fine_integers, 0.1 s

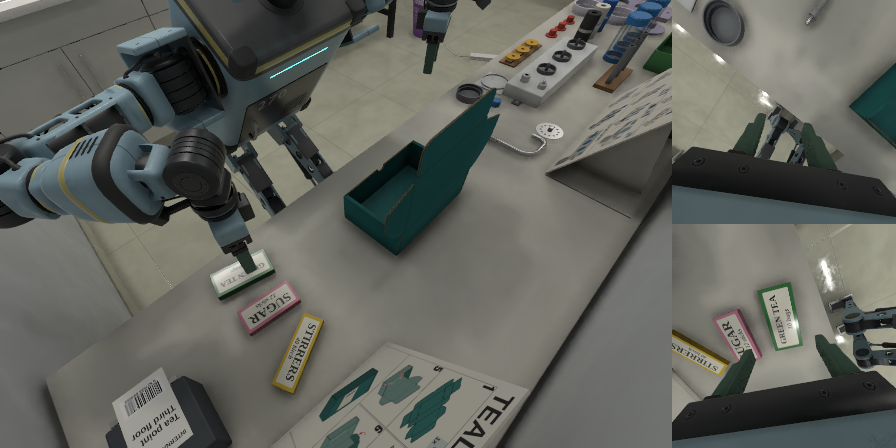R 409 -359 96, -1 -1 -100, -97 25 0, 84. L 360 267 172, 0 1 -100, 43 -90 -1, 51. Base. Camera 773 -435 595, -45 38 -81, 70 71 -5
40856,-35890,9565,19137,-24801,32,8382,35968,26717,17197,-30559,-6943,35,5058,0,0,0

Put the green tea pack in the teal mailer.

40568,-36343,6107,19147,-24798,31,8382,35972,26689,17187,-30557,-6944,41,5058,1,-11,-4
